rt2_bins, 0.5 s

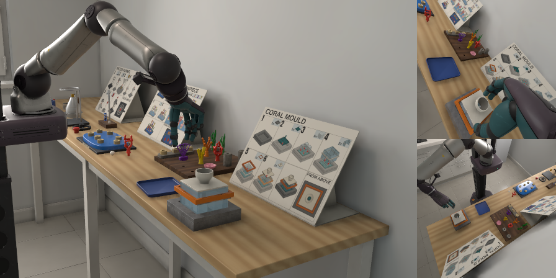R 346 -499 244, 0 1 -100, 87 49 0, 59, tips 15 10 125, 23 84 125, 6 83 126, -10 41 66, -22 39 60. Base. Camera -264 -1596 573, 52 82 -25, 85 -53 3

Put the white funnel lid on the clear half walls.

0 127 128 128 128 128 128 98 128 128 128 128 128 128 128 128 128 128 128 128 128 128 128 128 128 128
